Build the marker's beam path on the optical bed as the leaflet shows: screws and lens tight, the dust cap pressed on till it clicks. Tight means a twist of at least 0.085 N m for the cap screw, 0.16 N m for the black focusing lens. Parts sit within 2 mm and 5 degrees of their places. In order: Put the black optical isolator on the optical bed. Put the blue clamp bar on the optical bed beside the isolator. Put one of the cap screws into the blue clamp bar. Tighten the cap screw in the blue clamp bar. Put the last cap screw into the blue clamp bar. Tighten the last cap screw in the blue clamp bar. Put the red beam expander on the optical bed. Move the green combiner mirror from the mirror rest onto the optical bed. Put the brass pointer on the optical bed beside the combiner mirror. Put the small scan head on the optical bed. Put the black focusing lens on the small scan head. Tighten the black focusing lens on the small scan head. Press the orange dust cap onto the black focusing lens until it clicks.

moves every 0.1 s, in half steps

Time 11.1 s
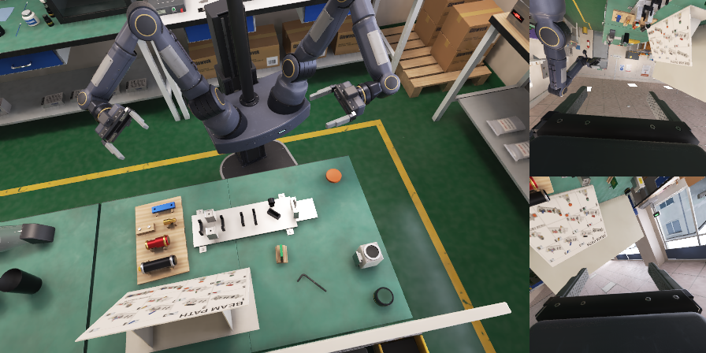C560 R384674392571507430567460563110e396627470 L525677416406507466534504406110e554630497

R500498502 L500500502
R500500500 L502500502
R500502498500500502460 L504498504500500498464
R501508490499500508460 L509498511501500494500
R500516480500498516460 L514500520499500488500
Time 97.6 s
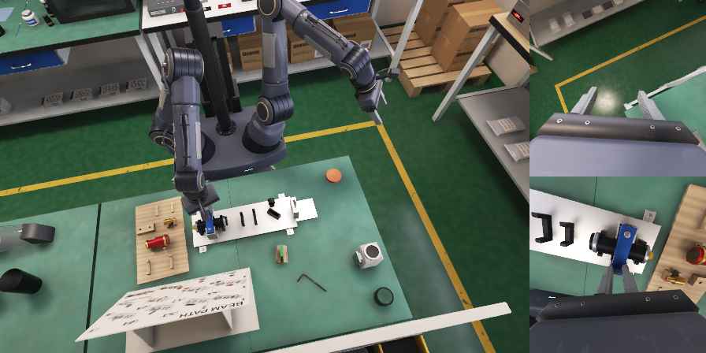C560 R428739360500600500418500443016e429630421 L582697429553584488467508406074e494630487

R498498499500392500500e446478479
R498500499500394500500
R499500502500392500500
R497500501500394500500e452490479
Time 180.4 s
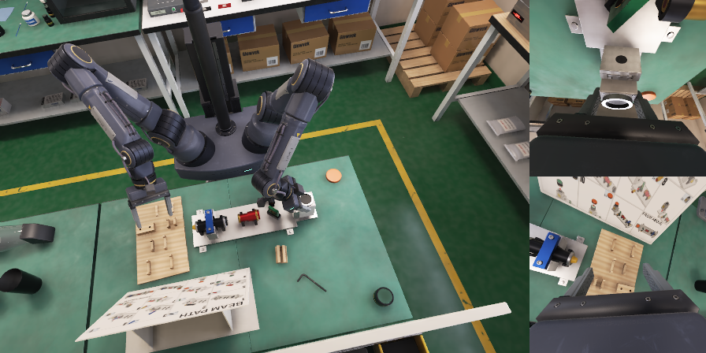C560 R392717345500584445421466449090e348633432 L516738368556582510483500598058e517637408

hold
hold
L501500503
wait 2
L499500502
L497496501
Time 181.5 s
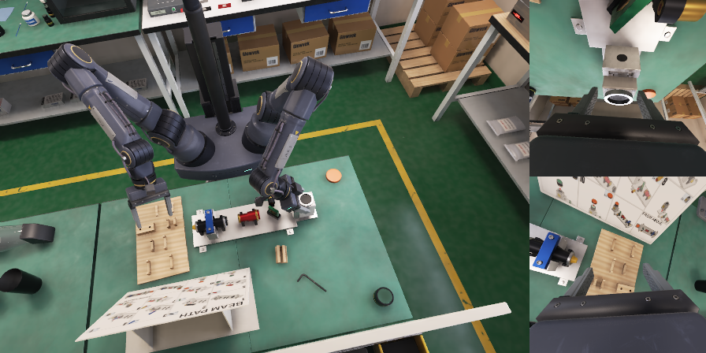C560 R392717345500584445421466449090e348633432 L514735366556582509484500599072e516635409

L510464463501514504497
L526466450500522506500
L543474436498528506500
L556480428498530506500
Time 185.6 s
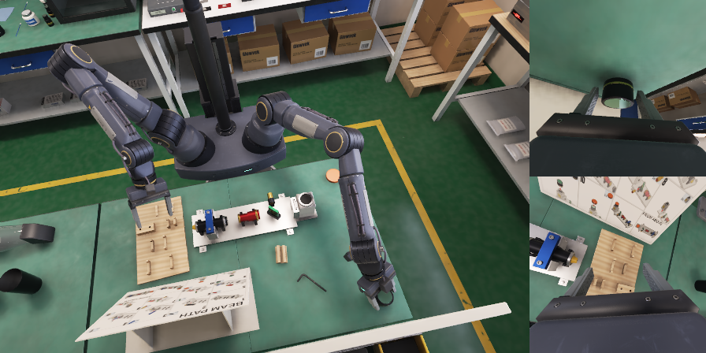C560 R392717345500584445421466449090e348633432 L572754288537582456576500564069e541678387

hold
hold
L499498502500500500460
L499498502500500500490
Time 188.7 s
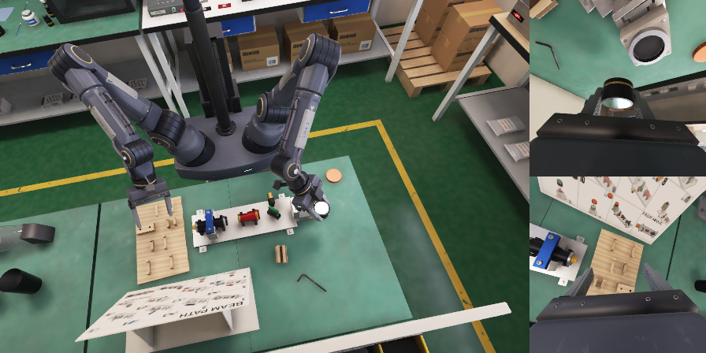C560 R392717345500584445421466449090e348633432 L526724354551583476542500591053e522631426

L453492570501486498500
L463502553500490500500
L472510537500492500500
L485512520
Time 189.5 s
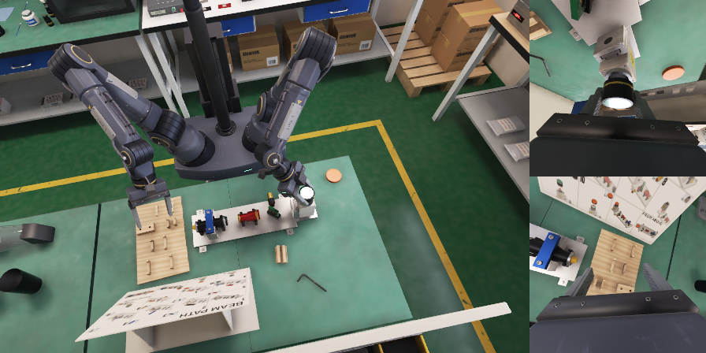C560 R392717345500584445421466449090e348633432 L517727367554582480534500594053e520629429

hold
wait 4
L499500502
L499502502
L499506502
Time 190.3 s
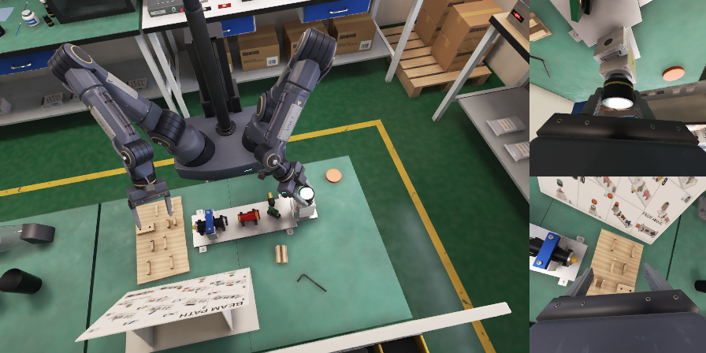C560 R392717345500584445421466449090e348633432 L517727367554582481534500594053e520629428

L499508502
L501508503
L501506503
L499506502500500500500
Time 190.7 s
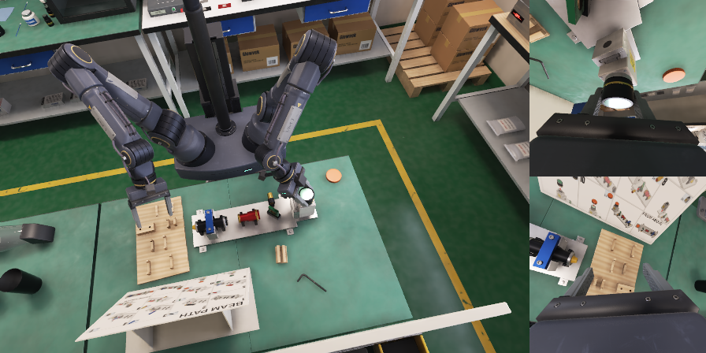C560 R392717345500584445421466449090e348633432 L517729367554582480534500594053e520630427

L499498502
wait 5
L499498502500500500510
hold
hold
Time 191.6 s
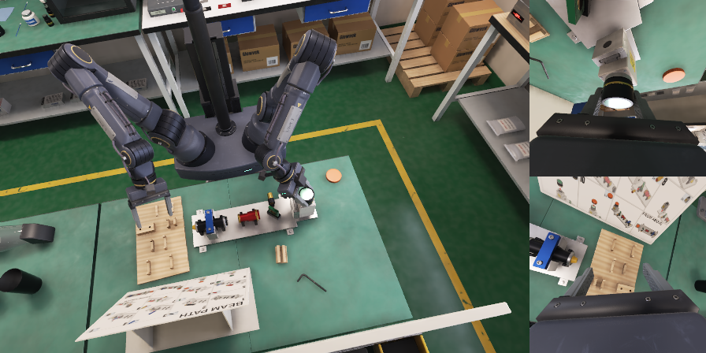C560 R392717345500584445421466449090e348633432 L517729367554582481534500594053e520630427

hold
hold
L499500502
hold
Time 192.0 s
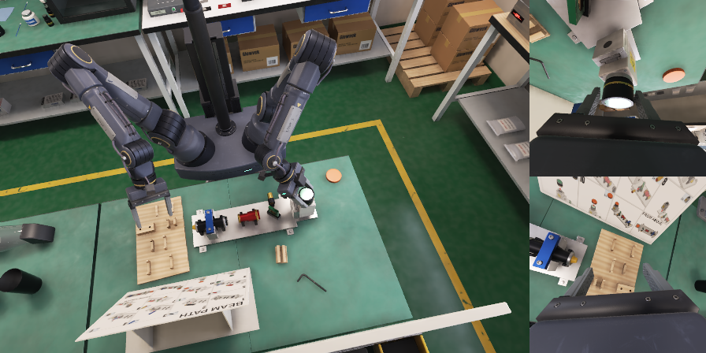C560 R392717345500584445421466449090e348633432 L517729367554582481534500594063e520630427

L499500502501500503500
L499500502502500505500
L499500502504500512500
L499500504507500522500
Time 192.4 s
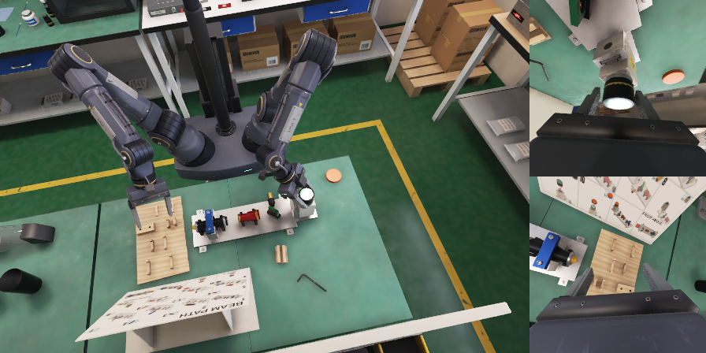C560 R392717345500584445421466449090e348633432 L517729367550585482534499594063e520629428

L499500504509500529500
L497502503511500529500
L497500503510500531500
L497500503510500531500
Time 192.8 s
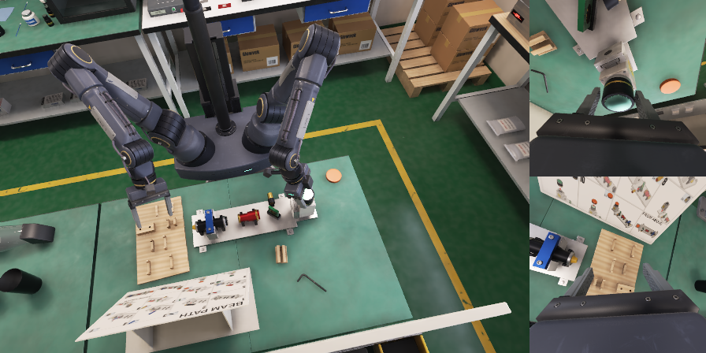C560 R392717345500584445421466449090e348633432 L516730367530595490534499594063e523629433

L495500502510500531500
L495498502510500531500
L497498503509500529500
L497498503509500524500
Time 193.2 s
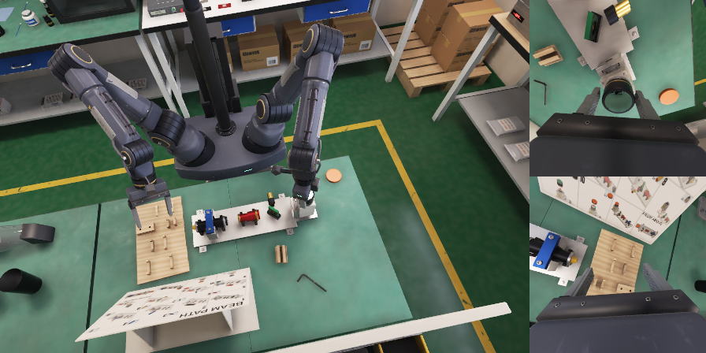C560 R392717345500584445421466449090e348633432 L515730367507600497534500594063e526630434

L497498503506500515500
L499498504502490507500
L499500504501450503500
L501500503500412500500
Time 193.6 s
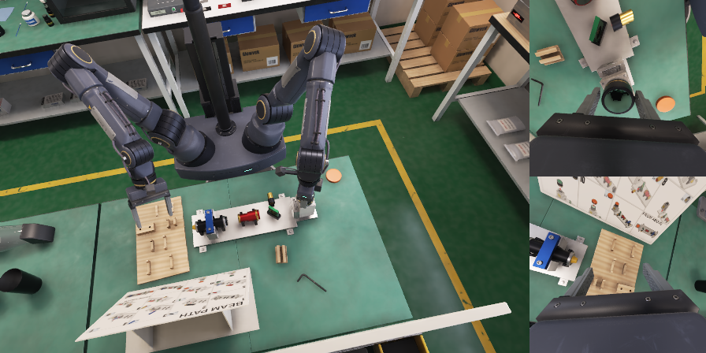C560 R392717345500584445421466449090e348633432 L515730368500600500519500598063e526631434

L499498502500396500500
L499498502500396500500
L499498502500394500500
L499498502500394500500
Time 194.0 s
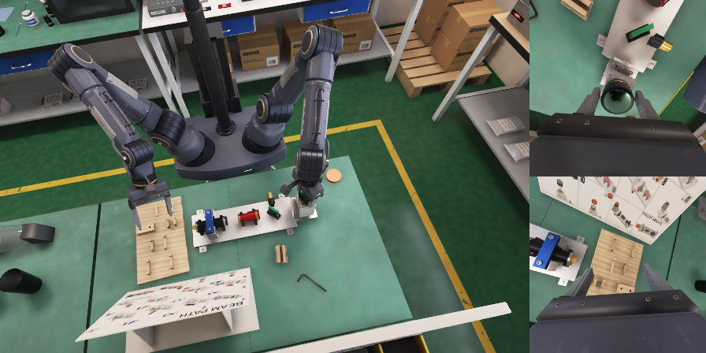C560 R392717345500584445421466449090e348633432 L515730368500600500444500583063e524630434

L499500502500394500500
L501500503500394500500
L501498503500394500500
L499498502500396500500
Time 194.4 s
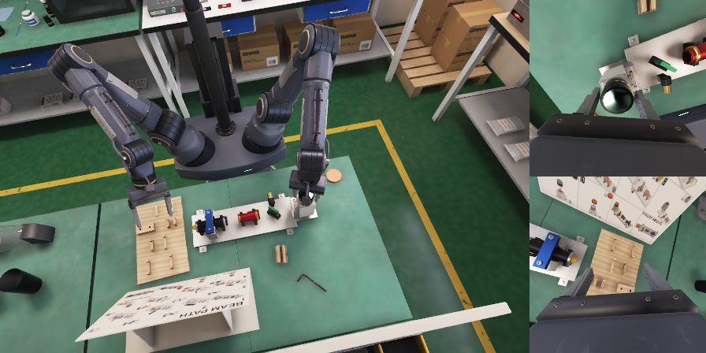C560 R392717345500584445421466449090e348633432 L515730368500600500401500516063e523629434

L499498502500396500500
L499500502500396500500
L499500502500394500500
L499498502500394500500
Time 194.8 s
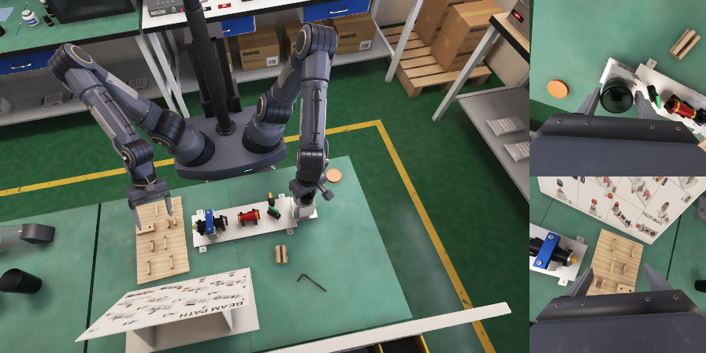C560 R392717345500584445421466449090e348633432 L515730368500600500419500441063e521628433

L499498502500392500500
L499498502500404500500
L501500503500446500500
L501500503500484500500
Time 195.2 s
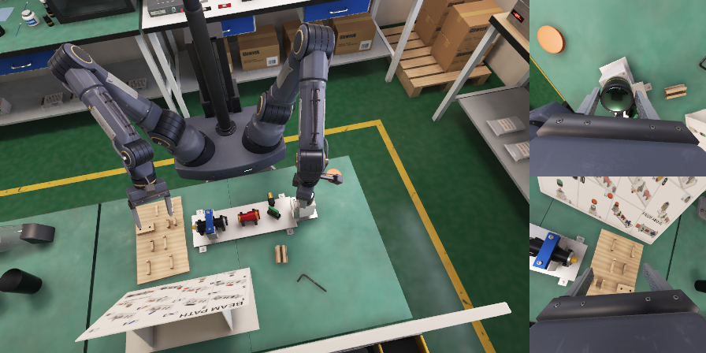C560 R392717345500584445421466449090e348633432 L515730368500600500471500404063e519628433

hold
L499498502500500500460
L499498502500500500460
L499498502500500500460
hold
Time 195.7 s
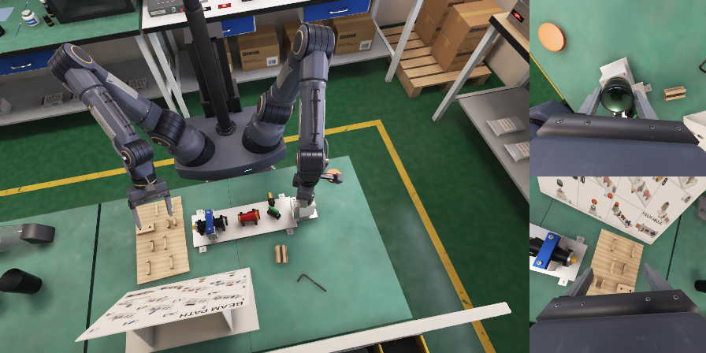C560 R392717345500584445421466449090e348633432 L515730368500600500473500404054e519628433

L499498502500500500460
L499498502500500500490
L499498502500500500490
L499498502500500500490
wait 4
L500498500500544500500
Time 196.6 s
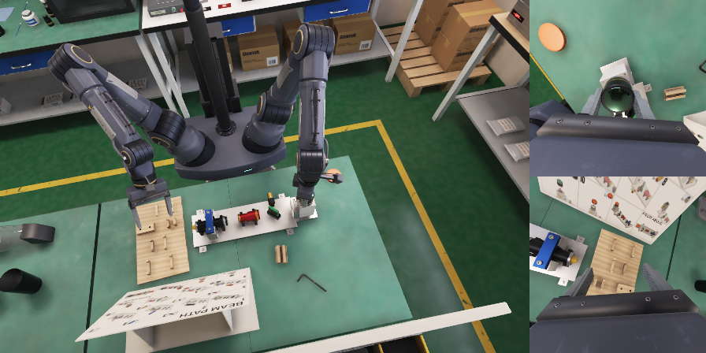C560 R392717345500584445421466449090e348633432 L515730368500600500468500405053e519628433

L500498500500586500500
L499498502500598500500
L499500502500602500500
L499500502500602500500
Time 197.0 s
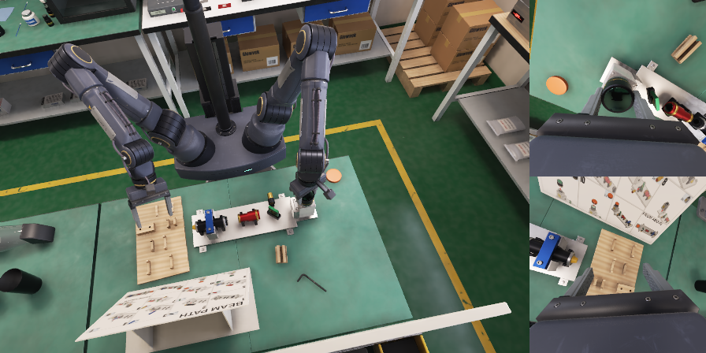C560 R392717345500584445421466449090e348633432 L515730368500600500412500452053e521628433

L497500501500602500500
L497500501500602500500
L497500501500602500500
L497500501500602500500
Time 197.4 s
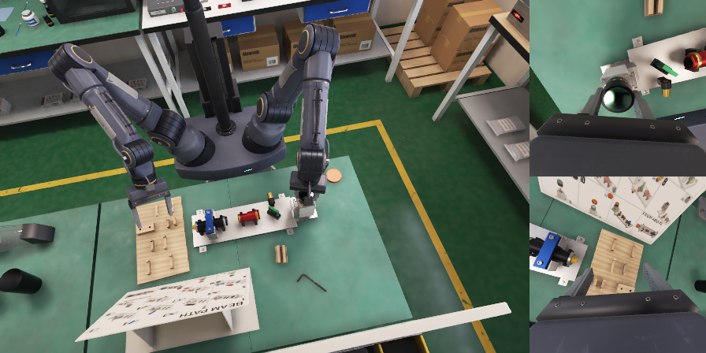C560 R392717345500584445421466449090e348633432 L515730368500600500402500517053e522629433

L496500501500602500500
L496500501500602500500
L496500501500604500500
L495500502500604500500
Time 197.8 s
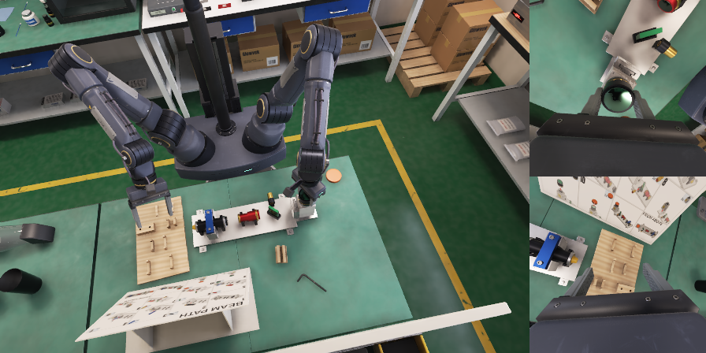C560 R392717345500584445421466449090e348633432 L516730368500600500449500586053e524630434

L495500502500602500500
L495500502502604501500
L495500502501602503500
L495500502501600503500
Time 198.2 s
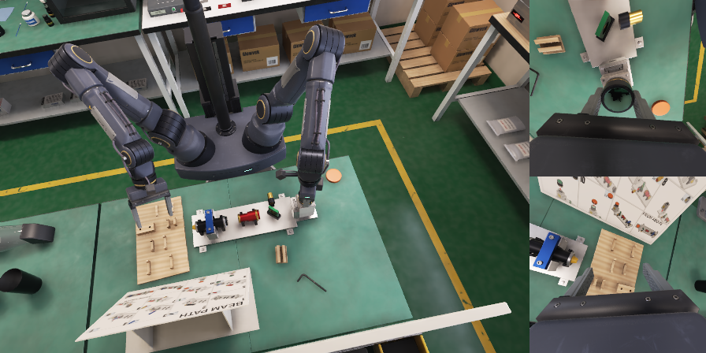C560 R392717345500584445421466449090e348633432 L516730368500600500524500597053e526630434

L495500502500600500510
L495500502500602500500
L495500502502596501500
L495500502502560501500
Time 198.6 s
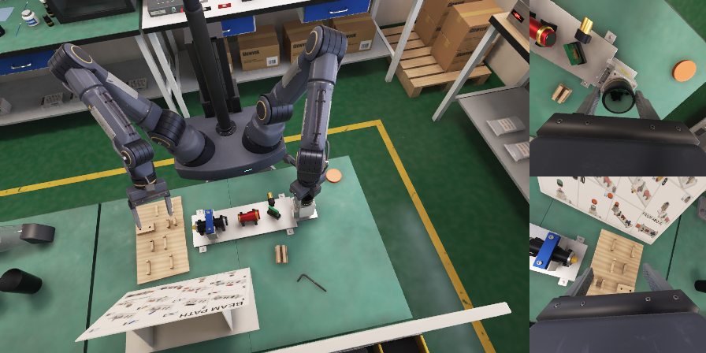C560 R392717345500584445421466449090e348633432 L515730367500600500581500558063e527631434

L499500504500520500500
hold
hold
hold
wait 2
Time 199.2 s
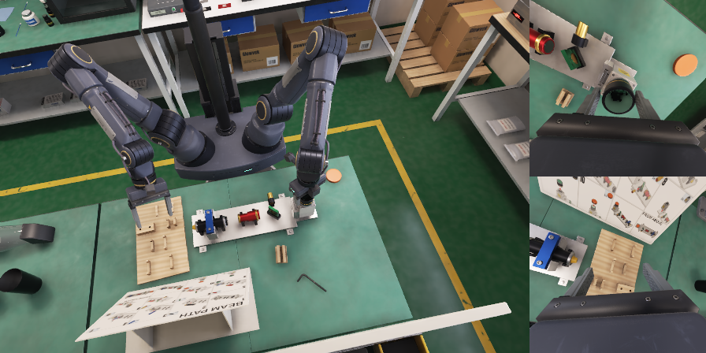C560 R392717345500584445421466449090e348633432 L515730368500600500583500555063e528631434

L499498502500454500500
L499498502500410500500
L499498502500396500500
L501498503500394500500
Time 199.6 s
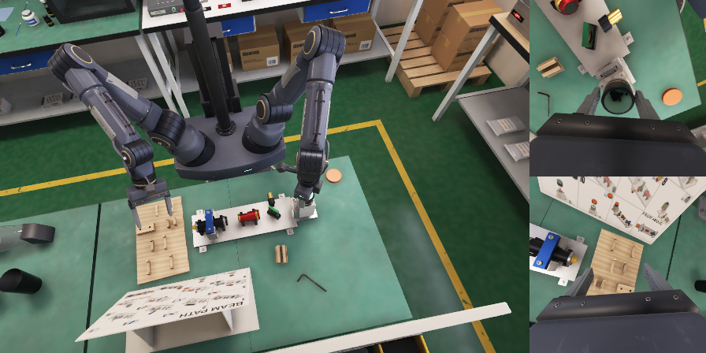C560 R392717345500584445421466449090e348633432 L515730368500600500534500594063e526631434

L499498502500394500500
L499500502500394500500
L501500503500392500500
L501498503500392500500
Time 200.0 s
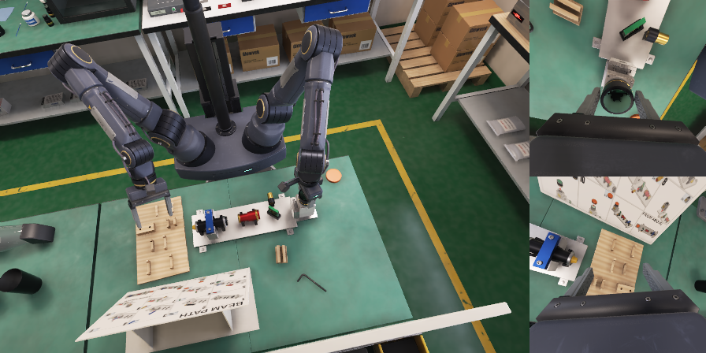C560 R392717345500584445421466449090e348633432 L515730368500600500456500590063e524630433

L499498502500392500500
L499498502500392500500
L499498502501394498500
L499498502501394498500
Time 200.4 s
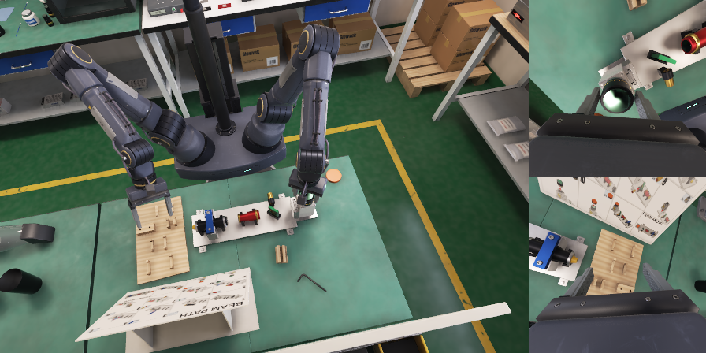C560 R392717345500584445421466449090e348633432 L515730368500600500404500528063e522629433

L499500502500392500500
L499500502500394500500
L499498502500390500500
L499498502500390500500e499500502
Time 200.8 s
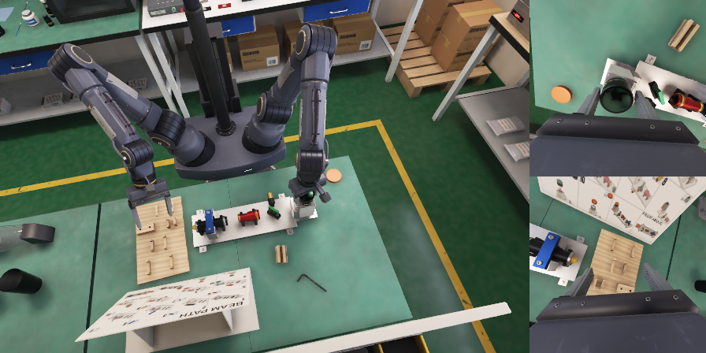C560 R392717345500584445421466449090e348633432 L515730368500600500409500459063e521628433

L501498503498392499500
L501500503500392500500
L499500502500392500500
L499498502500392500500
